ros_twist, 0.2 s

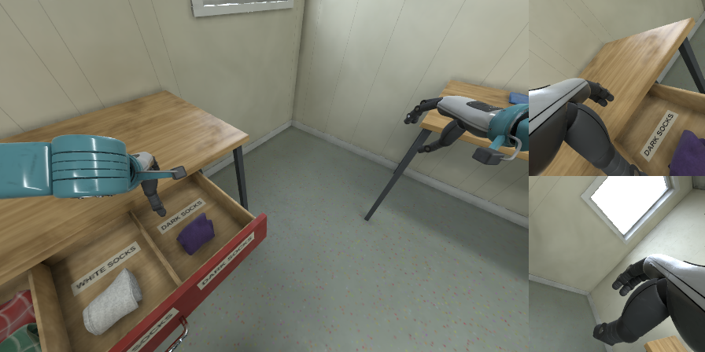R 596 -360 982, 49 8 -87, 85 15 50, 59, tips 15 10 124, 21 84 125, 4 84 125. L 502 247 892, 12 5 -99, -89 -45 -13, 96, tips 15 18 119, 21 -113 119, 4 -115 119. Base. Head 0 45. Camera 211 0 1226, 71 0 -71, 0 -100 0

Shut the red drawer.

right_twist: {linear: {x: 0.000, y: 0.000, z: 0.000}, angular: {x: 0.00, y: 0.00, z: 0.00}}
right_gripper: {position: 0.060}
right_thumb: {thumb_x: 0.000, thumb_y: 0.000, thumb_z: 0.000}
right_index: {index_x: 0.000, index_y: 0.000, index_z: 0.000}
right_middle: {middle_x: 0.000, middle_y: 0.000, middle_z: 0.000}
left_twist: {linear: {x: 0.016, y: 0.058, z: 0.072}, angular: {x: 0.05, y: -0.15, z: -0.59}}
left_gripper: {position: 0.096}
left_thumb: {thumb_x: 0.000, thumb_y: 0.043, thumb_z: -0.009}
left_index: {index_x: 0.000, index_y: -0.022, index_z: -0.004}
left_middle: {middle_x: 0.000, middle_y: 0.004, middle_z: 0.012}
cmd_vel: {linear: {x: 0.000, y: 0.000}, angular: {z: 0.00}}
head: {pan: 0.00, tilt: 0.00}
